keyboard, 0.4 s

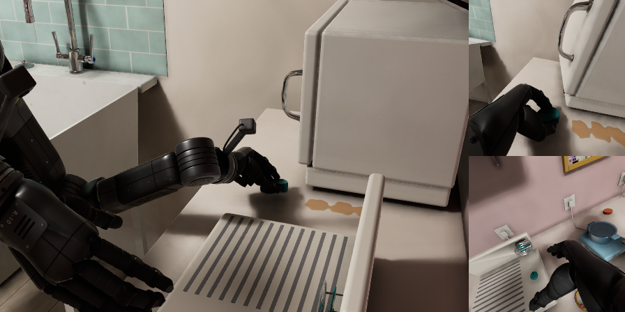R -107 324 441, 59 64 50, 55 14 -82, 96, tips 15 -12 123, 21 106 124, 4 106 125, -13 107 122, -28 104 102. L 79 493 907, 73 67 13, 9 10 -99, 26, tips 16 -27 123, 23 -65 125, 6 -70 125, -10 -40 61, -21 -39 55. Camera 533, 0 43 90, 100 0 0

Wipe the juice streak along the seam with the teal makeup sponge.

L> d42 f5 s6 q5 x11 thumb -1 4 1 index 1 0 0 middle 0 0 1 ring 0 -1 -2 little -1 -1 -1
